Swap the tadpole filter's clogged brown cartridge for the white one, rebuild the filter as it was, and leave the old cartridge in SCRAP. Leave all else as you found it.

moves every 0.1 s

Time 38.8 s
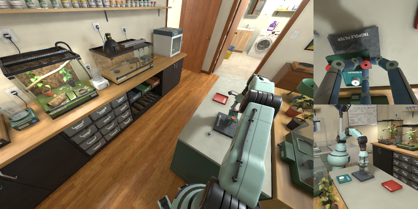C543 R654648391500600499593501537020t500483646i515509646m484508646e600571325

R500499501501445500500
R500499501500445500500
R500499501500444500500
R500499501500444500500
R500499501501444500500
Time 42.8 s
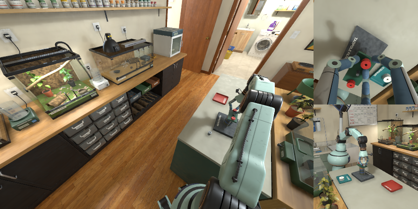C543 R654647391499600500577500436034t500475646i522512647m478512646e600570325

R500500500500555500500
R500500500500555500500
R500500500500556500500
R500500500500556500500
R500500500499555500500
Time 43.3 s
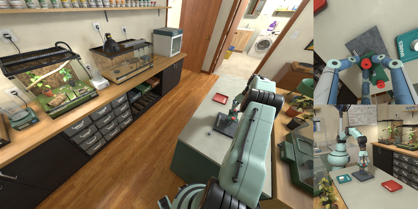C543 R654647391500600501484501401034t500475646i522512647m478512646e600569325

R500500500499544500500t500505500i495498500m504498500
R500500500500524500500
R500500500500508500500t500505500i495498500m504498500
Rt500505500i495497500m504498500
Rt500505500i500500499m504498500
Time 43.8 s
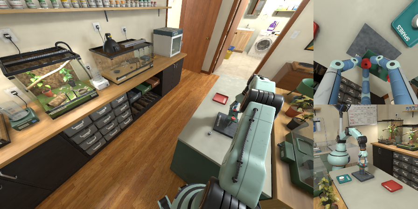C543 R654647391500600501453501411024t500481647i517510647m482510647e600569325

Rt500499500i500500499m502499500
Rt500505497i491495495m507496496
R500500500500488500500t500510495i484491493m512493493
R500500500500466500500t500512495i483490492m514492492
R500499500501450500500
R500499500501445500500t500511495m515494492
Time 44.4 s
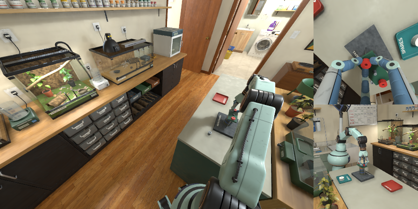C543 R654647391500600501496501400020t500483646i515510646m483508646e600569325

R500499500500445500500t500512494i484488491m518493491
R500499500500445500500t500514493i482487489m520492489
R500499500501444500500t500515492
R500499500501445500500i482486489m521491489
R500499500500445500500
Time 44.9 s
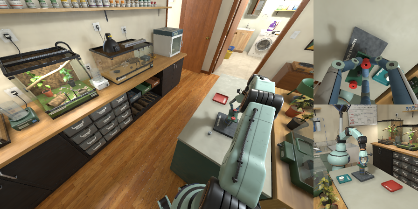C543 R654647391499600500584501446020t500483646i515510646m483508646e600570325

R500499500500445500500
R500499500501445500500
R500499500501444500500
R500499501500445500500
R500499501500444500500
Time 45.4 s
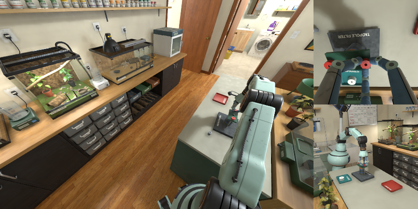C543 R654647391500600500589500546020t500482646i515509646m483508646e600570325

R500499501500445500500i483487489m521493489
R500499500500445500500
R500499500500445500500
R500498501500444500500
R500498501500444501500
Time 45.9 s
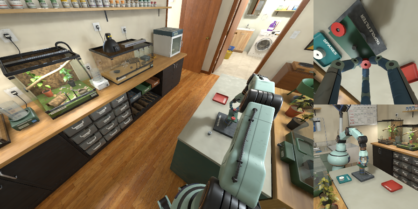C543 R654647391500600499505500600020t500482646i516508646m485509646e600570325

R500499500500445501500
R500499500500445500500
R499498500501445500500
R499498500501458500500
R500499500500480500500
